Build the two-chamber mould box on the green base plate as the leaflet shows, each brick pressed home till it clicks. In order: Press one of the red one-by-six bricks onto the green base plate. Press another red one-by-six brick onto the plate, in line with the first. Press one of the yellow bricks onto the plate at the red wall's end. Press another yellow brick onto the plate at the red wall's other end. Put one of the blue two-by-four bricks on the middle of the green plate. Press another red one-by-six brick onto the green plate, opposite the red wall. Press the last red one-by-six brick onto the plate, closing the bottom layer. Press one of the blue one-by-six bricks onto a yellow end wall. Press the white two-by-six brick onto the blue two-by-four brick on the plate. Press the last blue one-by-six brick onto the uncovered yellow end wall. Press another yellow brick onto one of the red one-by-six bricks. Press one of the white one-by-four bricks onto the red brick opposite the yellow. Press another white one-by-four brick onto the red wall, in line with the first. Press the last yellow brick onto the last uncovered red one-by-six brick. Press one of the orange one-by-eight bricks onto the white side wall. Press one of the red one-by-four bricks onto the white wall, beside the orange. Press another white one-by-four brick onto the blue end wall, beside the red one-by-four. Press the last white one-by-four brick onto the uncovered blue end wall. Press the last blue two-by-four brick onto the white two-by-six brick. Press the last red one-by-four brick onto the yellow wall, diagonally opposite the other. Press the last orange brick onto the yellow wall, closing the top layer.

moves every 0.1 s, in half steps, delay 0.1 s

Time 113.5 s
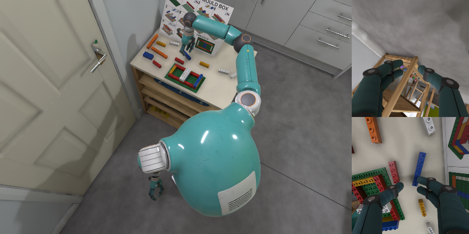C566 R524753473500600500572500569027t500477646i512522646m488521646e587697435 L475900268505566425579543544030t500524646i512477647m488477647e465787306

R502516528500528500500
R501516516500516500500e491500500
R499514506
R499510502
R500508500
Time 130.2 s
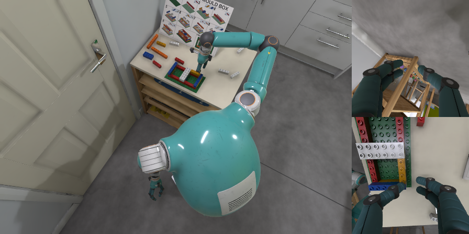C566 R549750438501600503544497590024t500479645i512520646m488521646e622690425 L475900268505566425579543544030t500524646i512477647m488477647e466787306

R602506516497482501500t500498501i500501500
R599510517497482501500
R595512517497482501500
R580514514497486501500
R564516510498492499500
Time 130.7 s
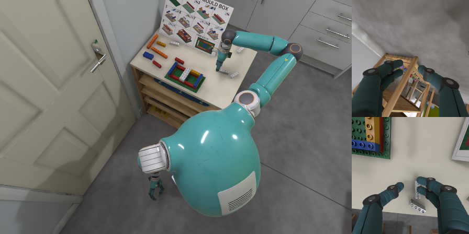C566 R575753442500600500529500596027t500478646i512521646m488521647e641686409 L475900268505566425579543544030t500524646i512477647m488477647e466787306

R541518508500496500500
R522518505500498500500
R508516502
R502512501
R500508500
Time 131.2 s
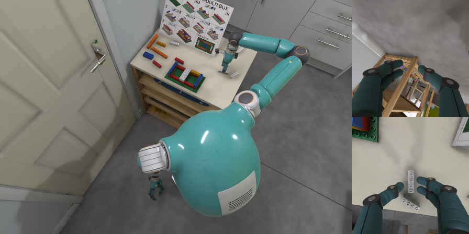C566 R581757443500600500527500596027t500478646i512521646m488521647e644685406 L475900268505566425579543544030t500524646i512477647m488477647e466787306

hold
hold
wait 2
R504506500500504500500
R510512498500508500500
R508520497500508500500
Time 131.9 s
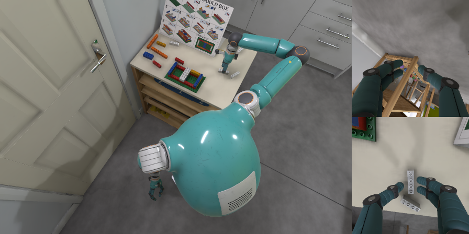C566 R582758443500600500529500596027t500478646i512521646m488521647e644685406 L475900268505566425579543544030t500524646i512477647m488477647e466787306

R503526499t500504500i500496500m500496500
R500524500t500505500m500495500
R499516502t500505500i500496500m500495500
Rt500505500i500496500m500495500
R500502500t500505500i500496500m500495500
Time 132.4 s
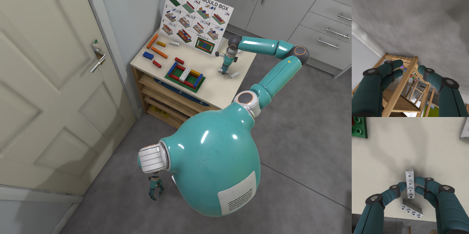C566 R582763443500600500532500595018t500482646i512517646m488517647e644686406 L475900268505566425579543544030t500524646i512477647m488477647e466787306

Ri500496500
R500498500t500506498i500496499m500495498
R500488500t500517492i500488495m500487494
R498474499t500524487i500483492m500481491
R491456495501502498500t500520489i500485493m500485493
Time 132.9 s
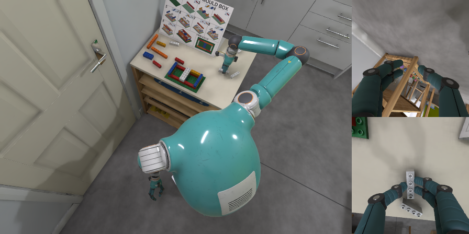C566 R582761443500600500532500595010t500487645i512514646m488513646e644685406 L475900268505566425579543544030t500524646i512477647m488477647e466787306

R477444488t500519491i500485494m500484494
R449444476499506497500t500519491m500484493
R425452466500508496500t500520490i500484493m500483493e457506545
R406468459501510494500
R396484453501510494500
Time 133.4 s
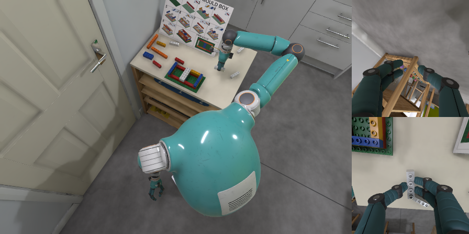C566 R567748436503600501537498593010t500487645i512514646m488514646e636686414 L475900268505566425579543544030t500524646i512477647m488477647e466787306

R392496452499512493500
R391498453501512494500
R396500453500510496500e389510555
R403502457500510496500e389504542
R416502462500508496500
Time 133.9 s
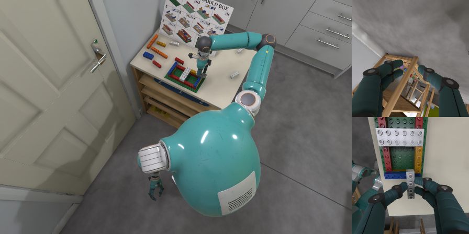C566 R539747424509600501546495589010t500487645i512514646m488514646e607690431 L475900268505566425579543544030t500524646i512477647m488477647e466787306

R432504470
R453506478500504500500
R471508487
R485508494t500519491i500484494
R496510498
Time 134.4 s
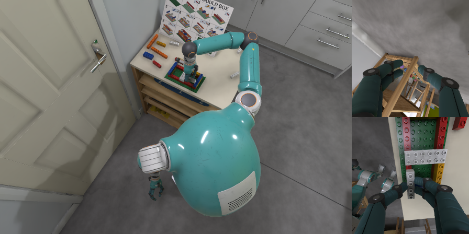C566 R527749418511599501549494587010t500487645i512514646m488514646e593692434 L475900268505566425579543544030t500524646i512477647m488477647e465787306

R502508501
R502506501
hold
hold
Rt500518492i500485494m500484494
hold
